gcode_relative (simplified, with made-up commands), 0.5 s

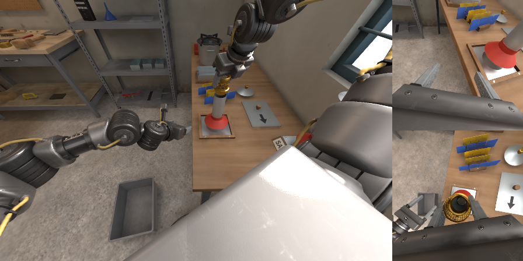R 454 -364 241, 42 -5 -91, -13 -99 0, 50. L 498 -192 56, 46 -66 -59, -82 -57 0, 83. Base. Camera 116 -41 503, 55 -34 -77, -53 -85 0

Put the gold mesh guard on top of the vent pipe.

T1 G91 G1 X-0.8 Y0.6 Z-20.5 A-0.4 B0.3 C0.5 S46.0
